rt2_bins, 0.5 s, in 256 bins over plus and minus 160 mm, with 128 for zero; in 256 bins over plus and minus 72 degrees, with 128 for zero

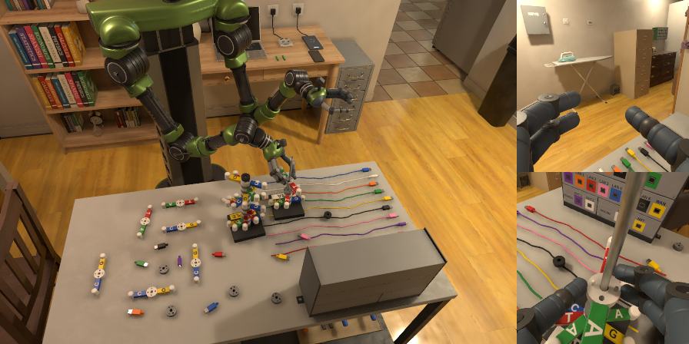R 645 136 927, 86 6 -50, 19 -96 22, 27, tips 0 -23 145, 12 19 146, -12 23 147. L 570 437 1099, 81 58 -2, 57 -81 -14, 43, tips 0 31 145, 12 -30 146, -12 -30 146. Base. Camera 1310 -426 1837, -59 38 -72, 52 85 2

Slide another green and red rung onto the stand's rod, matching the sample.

0 128 128 106 128 128 128 231 128 128 128 128 128 128 128 128 128 128 128 128 128 128 128 167 128 128 128 128 128 128 128 128 128 128 128 128
